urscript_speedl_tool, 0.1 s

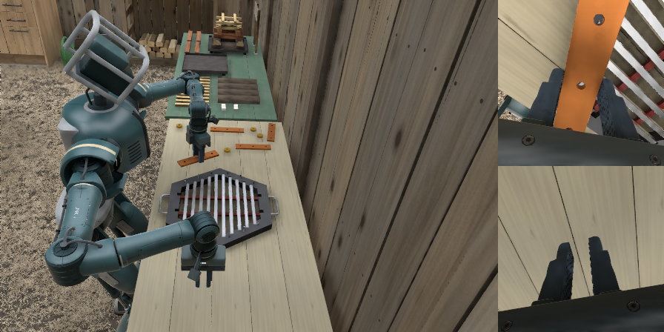R -59 896 686, -1 100 0, -100 -1 -6, 18. L -133 905 1283, 0 100 0, 55 0 -84, 36. Base. Camera 1037, 4 59 81, 100 -7 0

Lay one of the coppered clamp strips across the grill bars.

speedl(in_tool([0.000, 0.000, 0.000, 0.00, 0.00, 0.00]), a=5) # right
rq_move(214) # right
speedl(in_tool([0.002, 0.000, 0.112, 0.00, 0.00, 0.00]), a=5) # left
rq_move(254) # left
set_base([0.000, 0.000, 0.00])
